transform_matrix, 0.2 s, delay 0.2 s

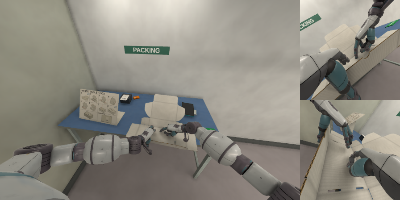R 684 14 799, 6 16 -99, 38 91 17, 0, tips 44 96 117, 41 137 149, 7 50 80. L 601 159 820, 34 -5 -94, -93 13 -34, 119, tips 22 14 152, 30 -130 153, 6 -130 155. Base. Head 17 36. Camera 130 25 1551, 78 23 -58, 29 -96 0
right matrix: -0.924 0.378 0.063 0.684 0.383 0.910 0.159 0.014 0.003 0.171 -0.985 0.799; gripper: 0.000; thumb: 0.044 0.096 0.117; index: 0.041 0.137 0.149; middle: 0.007 0.050 0.080
left matrix: -0.138 -0.931 0.339 0.601 -0.990 0.128 -0.053 0.159 0.006 -0.343 -0.939 0.820; gripper: 0.119; thumb: 0.022 0.014 0.152; index: 0.030 -0.130 0.153; middle: 0.006 -0.130 0.155
base: 0.000 0.000 0.000
head: 0.289 0.620

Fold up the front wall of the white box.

right matrix: -0.925 0.378 0.050 0.682 0.381 0.917 0.115 0.013 -0.003 0.126 -0.992 0.789; thumb: 0.044 0.095 0.117; index: 0.039 0.126 0.153
left matrix: -0.138 -0.931 0.339 0.623 -0.990 0.128 -0.053 0.161 0.006 -0.343 -0.939 0.797; thumb: 0.022 0.013 0.152; index: 0.030 -0.130 0.154
